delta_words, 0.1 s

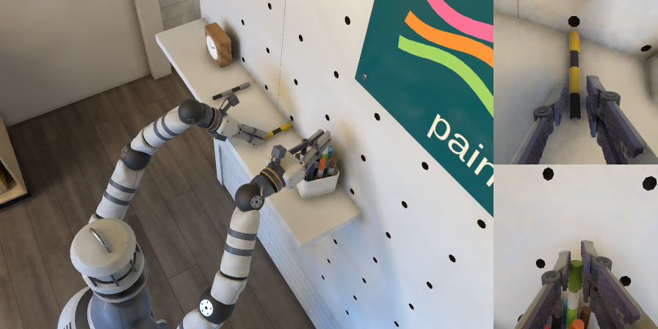R 176 871 704, 75 -14 64, 63 -14 -76, 12. L 24 1065 875, 77 62 15, 46 -38 -80, 25. Camera 2330, 0 81 58, 100 0 0

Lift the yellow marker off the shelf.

R right 10 down 26 away 3 tipnear 2 tipleft 5 close 5 L right 1 down 2 away 1 tipaway 0 open 1
